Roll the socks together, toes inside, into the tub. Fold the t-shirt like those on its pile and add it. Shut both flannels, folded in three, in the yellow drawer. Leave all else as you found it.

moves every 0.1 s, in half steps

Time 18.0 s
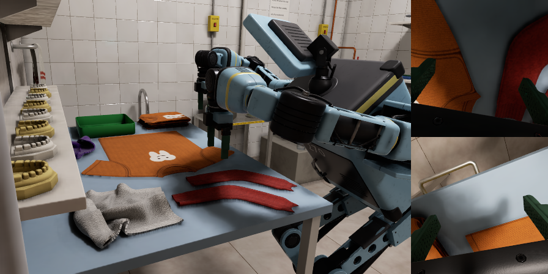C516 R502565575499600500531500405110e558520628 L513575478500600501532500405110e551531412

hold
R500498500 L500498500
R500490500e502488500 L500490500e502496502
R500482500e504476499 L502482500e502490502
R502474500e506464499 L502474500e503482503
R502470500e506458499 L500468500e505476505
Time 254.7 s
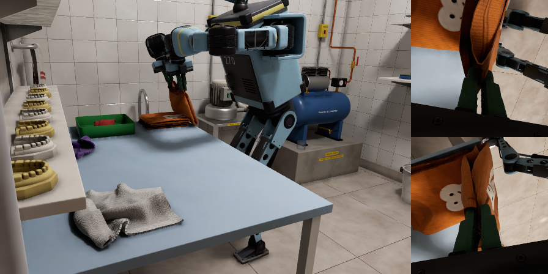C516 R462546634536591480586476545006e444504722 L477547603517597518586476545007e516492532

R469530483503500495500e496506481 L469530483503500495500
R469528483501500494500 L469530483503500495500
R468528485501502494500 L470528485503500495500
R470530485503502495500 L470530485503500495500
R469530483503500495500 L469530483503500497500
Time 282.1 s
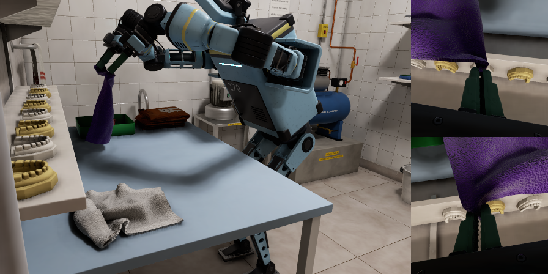C516 R406518536446575462558501419006e441512626 L428518494432572486521500402003e533497470

hold
hold
hold
hold
hold
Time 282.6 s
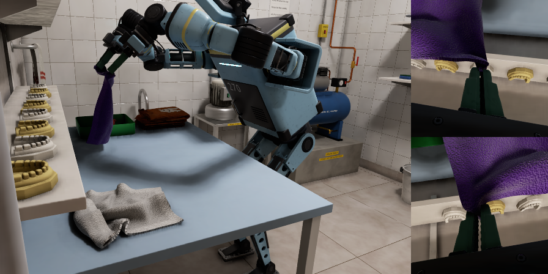C516 R406518536446575462558501419006e441512626 L428518494432572486521500402003e533497470

hold
hold
hold
hold
hold
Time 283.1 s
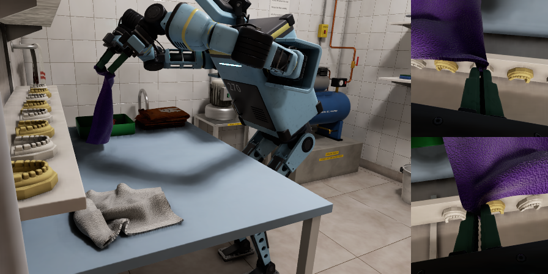C516 R406518536446575462558501419006e441512626 L428518494432572486521500402003e533497470

hold
hold
hold
hold
hold
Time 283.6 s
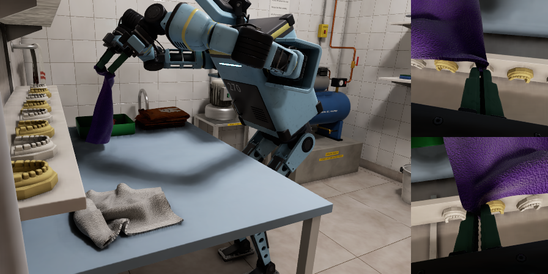C516 R406518536446575462558501419006e441512626 L428518494432572486521500402003e533497470

hold
hold
hold
hold
hold
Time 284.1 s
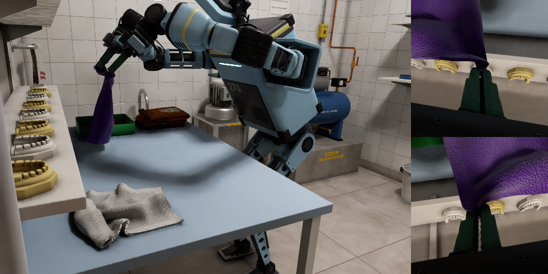C516 R406518536446575462558501419006e441512626 L428518494432572486521500402003e533497470

hold
hold
hold
hold
hold
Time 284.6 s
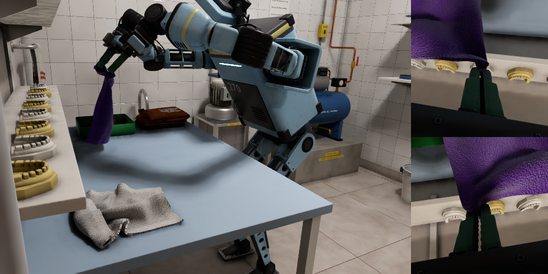C516 R406518536446575462558501419006e441512626 L428518494432572486521500402003e533497470

R500502500 L500502500
R507510497 L505512495500496500500
R511520494498500500500 L512522490500492500500
R516526493 L517526489500492500500
R517526496 L519526490500494500500
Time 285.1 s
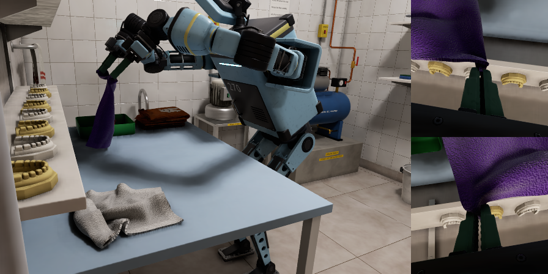C516 R409522535446574461558500419006e441515626 L431523493433572483525500403003e535499468

R524528503 L523528499498494498500
R530532511502502498500 L531534509501496496500e521502490
R535536516 L536536514e521504486
R538534514e498514510 L538534514501498496500e521512486
R536536514500502498500e499520516 L538534514
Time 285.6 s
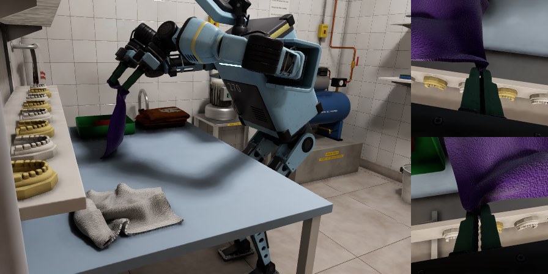C516 R418531537446575462557500418006e440520629 L440532495435574481528500404003e540501465

R535534516500502498500 L536534514501498496500
R536536514502502498500 L536536514
R536534514 L538536514501498496500
R536536514502502498500 L538536514501498496500
R535534516 L535534516501498496500
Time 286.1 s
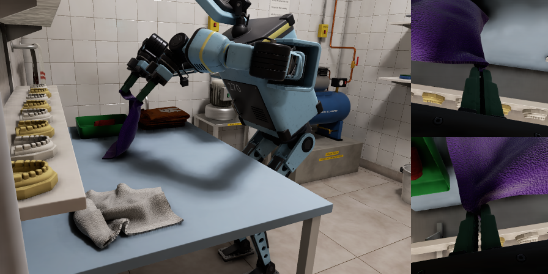C516 R427540541446576463556500417006e441527632 L450541499437576481529500404003e544505462

R538534514 L536534514
R538534514500502498500 L536534514501498496500
R537538516503502497500 L537536516503498497500
R537538520505502497500 L537538518503498495500
R537538520503500495500e504520509 L537540520501498494500
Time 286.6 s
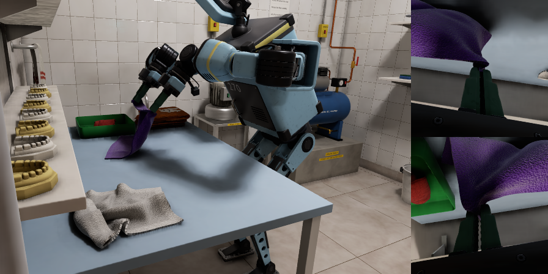C516 R438550546448578465555500416006e442534634 L460551503440578481531500405003e548509460

R537538520503500495500e504518511 L539538521501498494500
R539540521503500495500e504520509 L539538521501498494500
R539538519503502497500 L539538521501498494500
R539538521505502497500 L537540520501498494500
R537538520505500495500 L537538518503498495500
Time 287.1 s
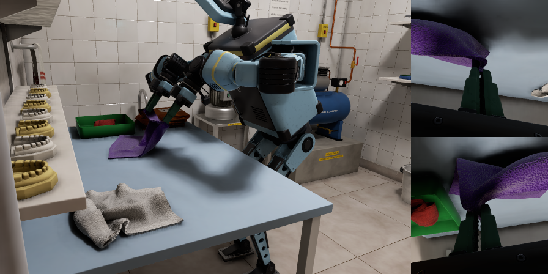C516 R448560551451581468554500416006e444539636 L470561509445581481532500405003e549513460

R537538518503500495500 L537538520e509512496
R537538520503500497500e502510509 L539538521501498496500
R539538521503500497500e498498508 L537538520501498494500
R539538521503502495500e501504506 L539540521502498492500
R539538521503502495500 L539538521
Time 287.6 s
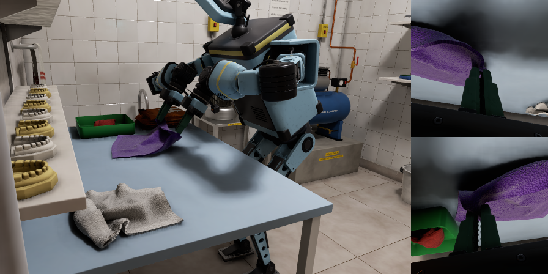C516 R458571557454584470554499416006e445543638 L480571514449584482533500406003e550518460

R537538520503500495500 L537538520503500495500
R535534518503500495500e503508503 L535534518503500495500
R535532518505500495500e498494500 L533530517501498494500
R533528517505500495500 L535530518501498494500
R533528517503500495500 L535530520503500495500
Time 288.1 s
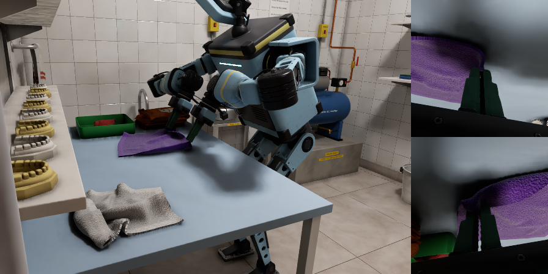C516 R468580561459587473554500416006e446545638 L490580519453587483534500406003e551523460

R533530517503500495500e506516501 L533530517503500495500
R531526517503500497500e500504498 L531528517501500494500
R520516510e498498498 L518516510501500496500
R507506504500500498500 L507506504
hold
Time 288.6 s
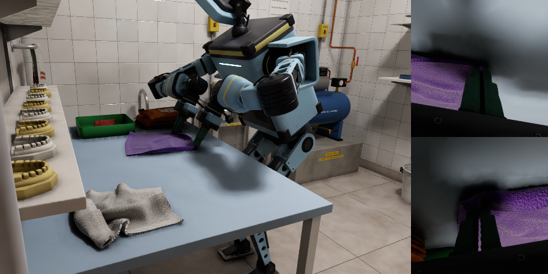C516 R473584564461588474554499416006e446547638 L495585522456588484533500406003e551527461

hold
hold
R511500506e495488493 L502502500
R520500510e492478488 L502502498500500498500
R526500514e493474484 L504502499
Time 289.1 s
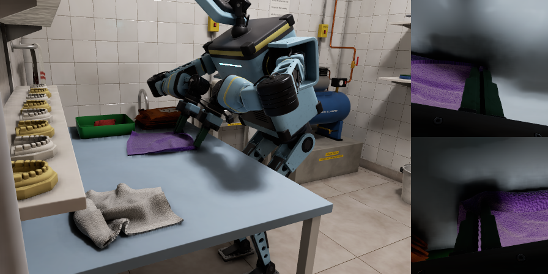C516 R476584566461588474554499416006e445545637 L496585522456589485533500406003e551527461

R526500514e494472482 L504502499
R526500514500500500500e494472480 L504506501500500498500
R524500511500500500504e494472480 L504504499500500498510
R517500508e496476483 L502502500500500498507
R507498504500500500511e496480489 L502500500500500500511
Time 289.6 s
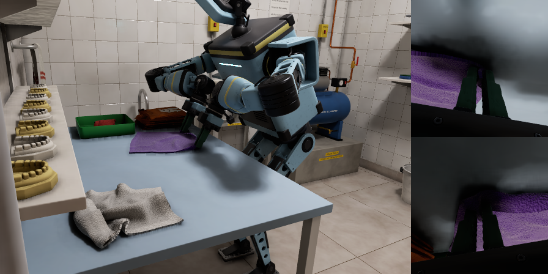C516 R482584569461588474554499416016e444538633 L497586522457589485533500406009e552527460

R503498503e497488495
R502498502500500500510 L502498500500500500512
R502498500
R504494501502500498503e496482491 L502494500500498498505
R509480504506502491500e492460488 L507480504504496493500
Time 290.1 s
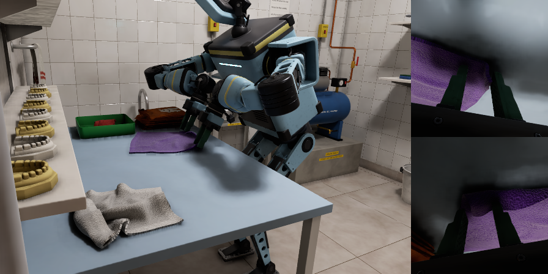C516 R483583569462589475554500416033e443535631 L497585522459590485534500406032e552527460

R513466507509502486503e490450492 L514466509505494485505
R517460508510502480500e490456498 L518458510506494481500
R513460507512502480500e492460498 L518456510508494481500
R494452501510504484500e490456510 L506448499507494485500
R473442494506504489503 L490440488504494489503
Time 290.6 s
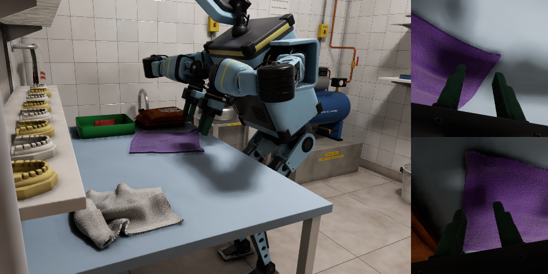C516 R484571570475596485552500414039e440522631 L500572523473596489539500408040e549518460

R463438492504504491500 L483438482504494491500
R461438490504504491500 L483438484504496491500
R463438490504504491500 L483438484504496491500
R463438490504504493503e494460517 L481438484504496491503
R461438490504504493500e496440518 L481438482504496493500
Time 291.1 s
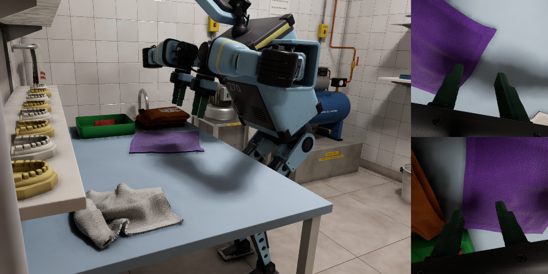C516 R473555568483598489549499413042e438512636 L495555519482598492543500410043e549509460

R461438490506502493500e499438514 L483438482504494493500
R463438490506502491500e502452509 L483438482504494493500
R465444491504504493500 L485442484504496493500
R478466495 L490466492501498494500
R492490498500500498500 L497488497
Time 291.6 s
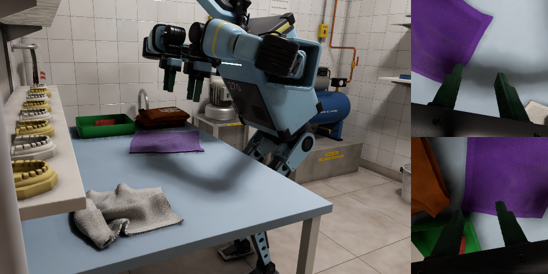C516 R465542566488599493546499411042e439501639 L492542515488599493546500411043e548501461

L500500500500500500500
R500500500
R506502501502502500500 L502502500
R527512506503506495500 L514512503503504495500
R553522511507510487500 L526522503505510487500
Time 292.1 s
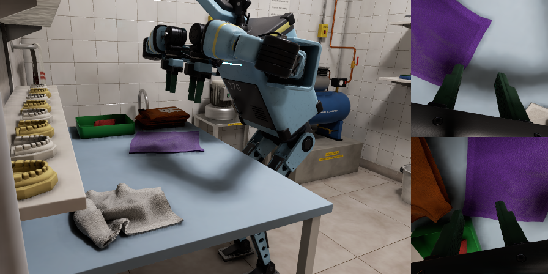C516 R469544567491599495544499410042e439502638 L494544515491599495544500410043e549502461

R566526516508512483500 L532526503505512485500
R568526517508512483500 L534526503507512485500
R566526514508512483500 L536526506507512485500
R566528514508512483500 L534526505507512485500
R568528515508512483500 L534526503507510485500
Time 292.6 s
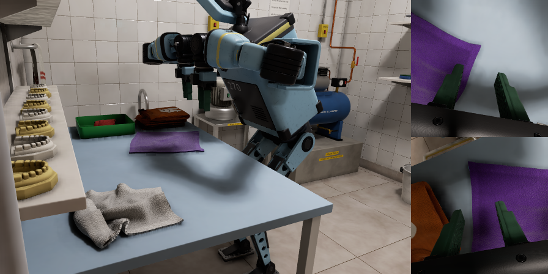C516 R487551571507600502533500406042e439508633 L503551516504600502534500406043e552506459

R563526513507510485500 L532524503505510485500
R539514508504506491500 L520516502
hold
R500500500500500498500 L500500500500500500500
hold
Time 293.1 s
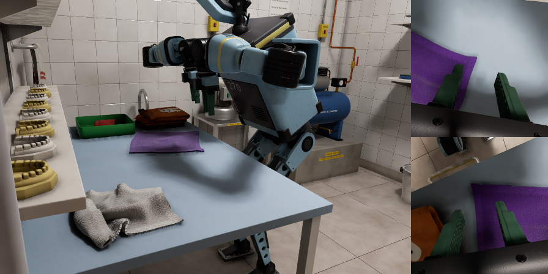C516 R494553572513599505530501405042e440511630 L506553517510599503530500405043e553508459

R500502500500498500500 L500500500500498500500
R502508500500486502500e498496498 L497508503500486502500
R502516502498474502500 L495516505500474502500e500500500
R502520500497468503500 L495520505500466502500
R502520500497468503500 L495520505499464504500
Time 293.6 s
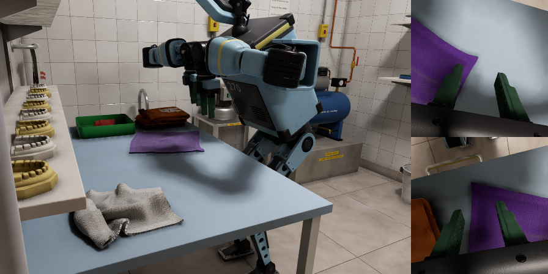C516 R495557573510599505548500412042e440512629 L505557518507600504549500413043e553509459

R504522501499468504500 L497524505499466504500
R502522500499468504500 L495520505499466504500
R502520500499468504500 L493520505499466504500
R502520500497468503497 L495520505499466504497
R504520501497468503500 L495520503499466504497
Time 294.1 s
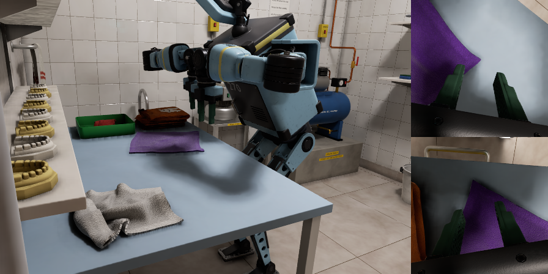C516 R496562573504600506571501430039e441515627 L504562519502600505574501433040e553512458

R504520501499468504500 L495520503499466504500
R502522500499466504500 L495522505499464504500e498504502
R502522500500468502500 L495522505499466504500
R502520500498468502500 L495520505499466504500
R502520498497468503500 L495520505500466502500
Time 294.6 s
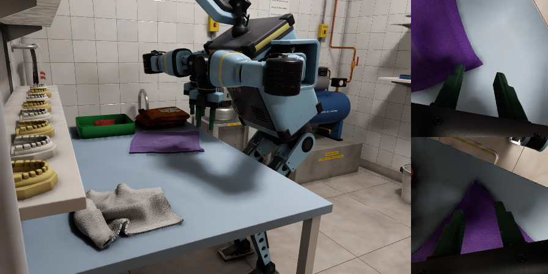C516 R496568573500600505589503455039e441518625 L503568520498600504592503460040e553514459

R502520498497468503500 L495520505499466504500
R502520498499468504497 L495520503499466504497
R504520501499468504497e501500494 L495520503499466504500
R504520501497468503500 L495520503499466504500
R502520498497468503500 L495522505499466504500
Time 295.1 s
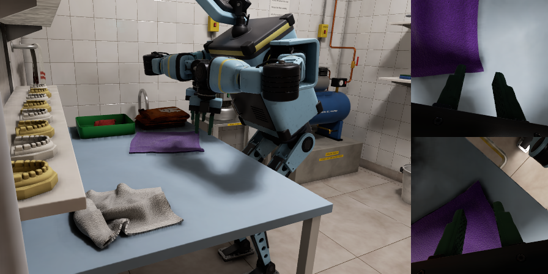C516 R497574573495600502599506484036e442519623 L501574521494600502599506491037e552518459

R502522498499468504500 L495522505500466502500
R502522500499468504500 L495520503500466502500e491506504
R504518501498470502500 L497518503499468504500
R502510500498480502500 L497510503499480504500
R500504500 L500504502
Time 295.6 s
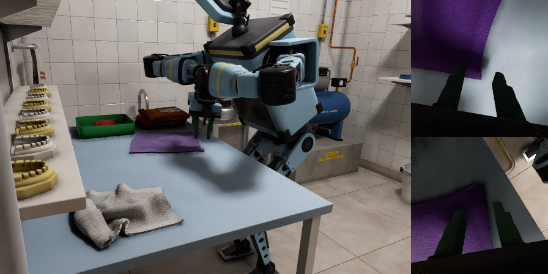C516 R498578573492600499599509508036e442521623 L501578522491600499598509516037e550520460

L498500498500498500500
L500500498
L500500500
R500502500 L500502500
R500514500 L498514500
R500526500 L498526500
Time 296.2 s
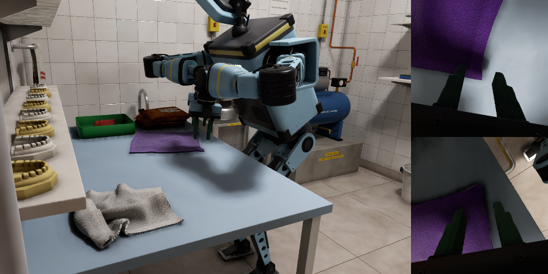C516 R498579573492600499599508508036e443521623 L500579522491600499598509517037e551521460

R500530502502500500500 L498530500498502500500
R498530502 L498532500
R500532502 L498532500
R500530500 L498528498
R500518500 L498518498
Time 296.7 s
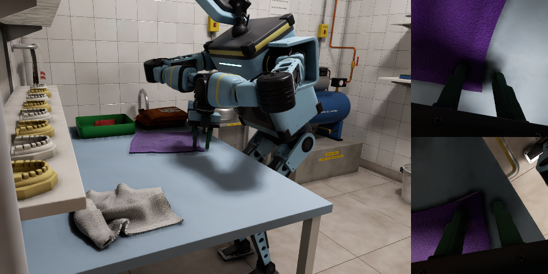C516 R498587573491600500599509508036e443526623 L500588522492600499598509516037e550525461

hold
hold
R498502500500500500495 L498502500500500500495
R496502501500500500490 L496502499500500500489
R494502501 L494502499
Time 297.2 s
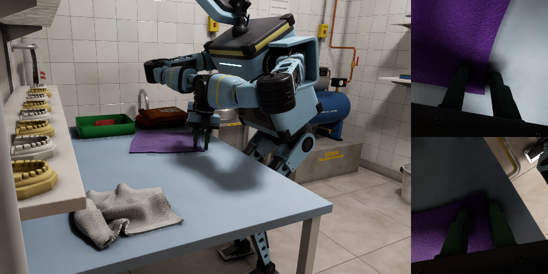C516 R497588573491600499599509508026e443527624 L499588522491600499598509516026e550526461

R494502501502500500494 L494502499500500500493
R494502499 L494502499
R494502499500500500493 L494502499500500500496
R494502499 L494502499
R494504501500500498495 L494504499498500498495
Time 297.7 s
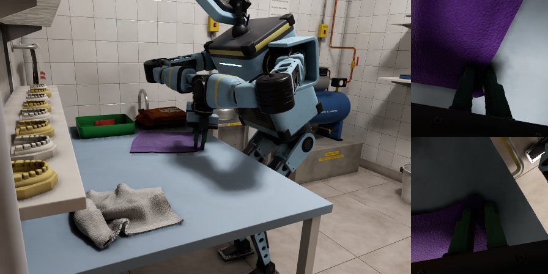C516 R496588573491600500599509508015e443526624 L498588522491600499598509516015e550526461

R492504500 L494504499
R492504500500500500495 L496504499500500500497
R492504500 L494504499
L494504499
R492506500 L492504498
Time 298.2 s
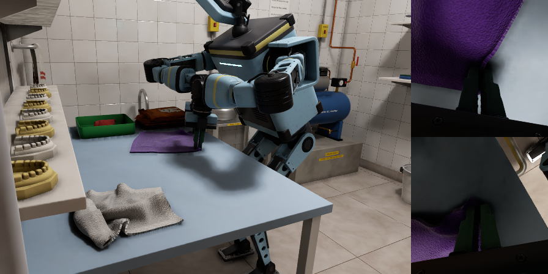C516 R495588573492600499599508508005e442526626 L497588521491600498598509516006e549526462

R492506500
R494506501500500500490 L497504497
hold
R498506500
Re498496500
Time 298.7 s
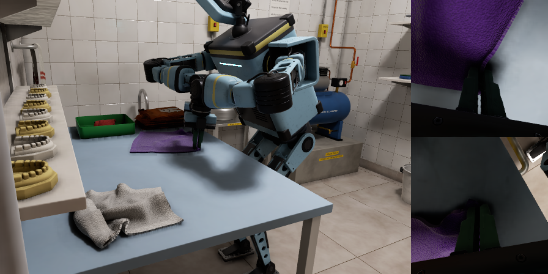C516 R494588572492600499599508508004e442526626 L496588521491600498598509515006e548526462

hold
hold
R498498500500498498500 L502498498500498498500
R500492500500496498500 L506492499501496496500
R500488500500496498500 L510486500501494496500
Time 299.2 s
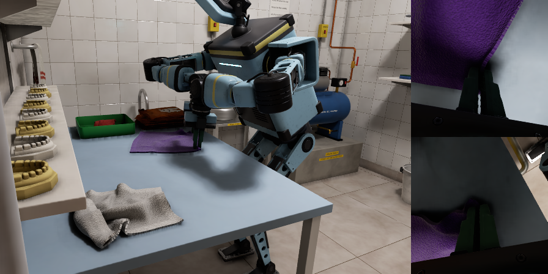C516 R494587572492600499599508509004e442525626 L497587521493600499598507517006e548525462

R502486500501494496500 L512484501500494498500
R502490498501490494500 L518490500501492496500
R503496497501486494500 L524496501501488494495
R502500498502486492500 L529500500502486492500e506496499
R502500498502484492500 L529502500502488492500e509492496
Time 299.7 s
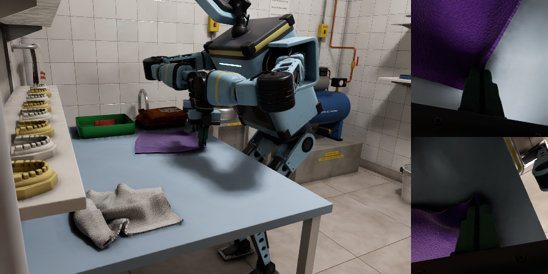C516 R494585572497600500598503519003e441524627 L502585521497600499597503526003e550524461

R502500498502484492500 L528500504502488492500e509498496
R504500499502484492500 L530500504502486492500
R502500498502484492500 L530500504502486492500
R502500498502484492500 L528500504502486492500
R502500498504484493500 L527500506504486493500
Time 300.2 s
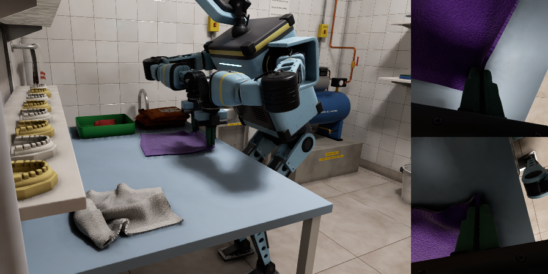C516 R495585572504600502594496533003e441524629 L510585522504600501593496537003e553524460

R502500498504486493500 L527500506504486493500
R504500499504486493500 L527500508504486493500
R504500499502486492500 L525502507504488493500
R502500498501490494500 L518502504501492494500
R500500500
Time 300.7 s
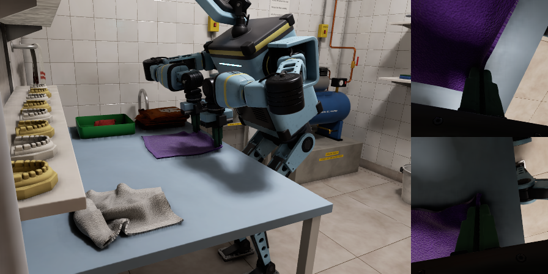C516 R496585571510599505589489544003e441525629 L516585524510599505588489547003e556525459

hold
hold
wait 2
R494492499503500495500 L495490497503502495500
R491482496506502489500 L491482496507504487500
R489478496507502485500e496488507 L489480496507504485500
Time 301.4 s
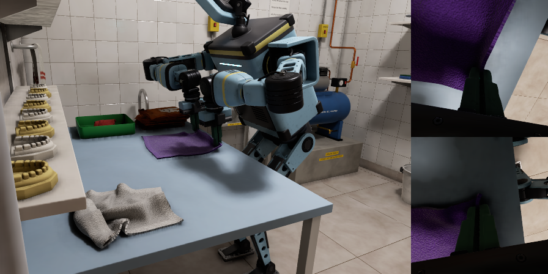C516 R495583571514599507589485543003e441525630 L515583524514599507588484545003e555524459

R489480496507502485500 L489480494507504485500
R485480493507500485500 L485480493507502485500
R481482492507500485500 L479480491507500487500
R478482489505500485500 L478482489507500487500
R476484489505500487500 L478486489507500487500
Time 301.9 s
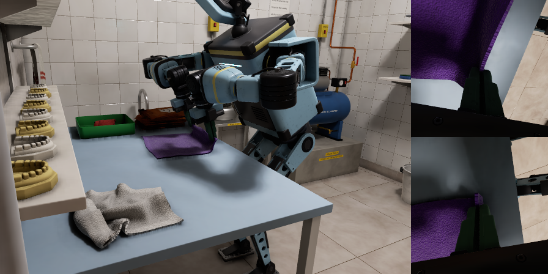C516 R490578569527595513586470541003e440523631 L511578522527596513586471543003e551523460

R474488488507500487500 L476490489507500487500e478492508
R474494488507500487500 L472492488504500489500
R472496488505500487500 L470494485504500489500
R470496485505500487500 L470496485507500487500
R470498487507500487500 L472500486507500487500
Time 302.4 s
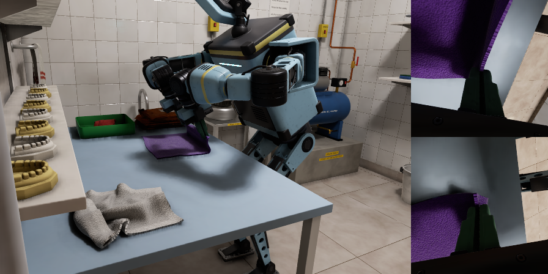C516 R483576565538591518582458539003e441524631 L503576518537591518581459541003e545522463

R472504488507500487500 L472506486505500487500
R472508488504500489500 L472508488505500487500
R474508488504500489500 L472508488507500487500
R476510489507500487500 L476510489507500487500
R480514490507500487500 L480516490506500489500
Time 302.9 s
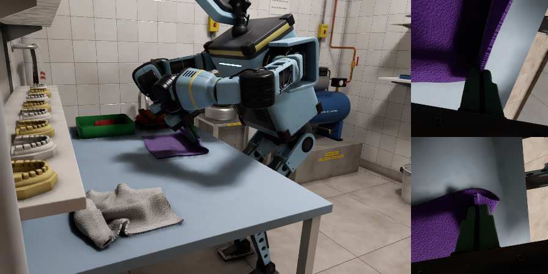C516 R475578562548585523576447536003e442527627 L496578515548585524576447538003e538524467

R481518492505500487500 L482518490504500489500
R481520492504500489500e508508483 L481518492504500489500e472498516
R485526493504500491500 L485526493504500491500e474492515
R489530496503500495500 L489530494503500495500e481500512
R494522499 L495522497
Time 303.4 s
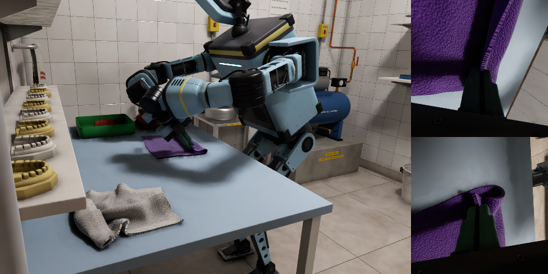C516 R471584560556579527571438534003e444531623 L491584513555579527571439535003e532525471

hold
R500500500
hold
R500500500500500500510 L500498500500500500510
R502496500500500502506 L502496500500500500507
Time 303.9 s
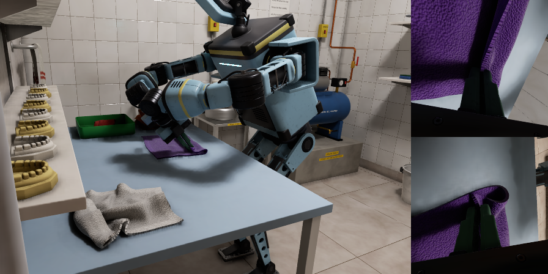C516 R471585560556579526571438534012e445531623 L491585513555579527571439535008e531525471

R503494503499500504506 L504494501500500502510
R505492503499500504500 L505494503497500503500
R504494501497500503509 L502492502497500505503
R491492494496500507500 L489490496496502507500
R476490489496500511500 L476490489496500511500
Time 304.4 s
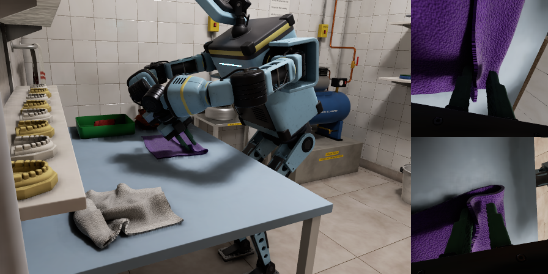C516 R471583560552582525574442535020e444530624 L491583513552582525573442536020e533524470

R470488487493500513500 L470490487493500513500
R468486487493500513505 L470488485493500513506
R468480485492500519500 L468480485490502518500
R467474483489500524504 L466474485489502524503
R465470484488502528500 L465468484488502528500
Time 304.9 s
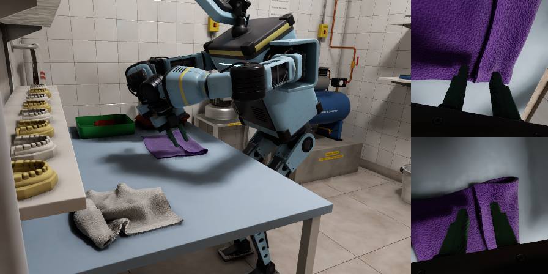C516 R462578556538591518582458539029e442524624 L483579509538591518582458540029e532519469

R465470484488502528503e492460510 L465468484486502528503
R465470484486502528500e492460509 L465470484486500528500
R463472484486502528500 L463472484486500528500
R459486481491502523500 L459486481489502522500
R454502478494502519504 L454502478492504517504
